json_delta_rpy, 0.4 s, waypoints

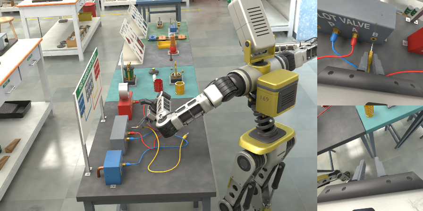R 410 -313 156, 49 41 -77, 64 -77 0, 28. L 495 382 49, 41 50 -76, 77 -64 -1, 14. Base. Camera -1005 1377 1088, 71 -53 -46, -62 -78 -6

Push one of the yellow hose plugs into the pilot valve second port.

{"right": {"position": {"x": 0.0, "y": 0.0, "z": -0.1}}, "left": {"position": {"x": -0.1, "y": -0.3, "z": 0.0}, "grip": 0.00}}
